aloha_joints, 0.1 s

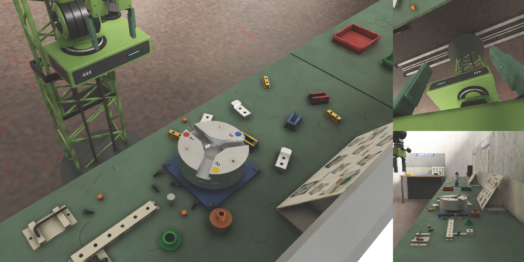R joints 8 0 147 0 33 0, 392 -45 307, 0 0 -100, -12 -99 0, 104. Torso joints 743. Base. Camera 1188 -467 838, -50 48 -72, 67 74 2
[0.133, 0.006, 2.572, -0.003, 0.569, -0.008, 1.00, 0.743, 0.000, 0.000, 0.000]

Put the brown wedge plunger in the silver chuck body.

[0.133, -0.003, 2.563, -0.003, 0.586, -0.008, 1.00, 0.718, 0.000, 0.000, 0.000]
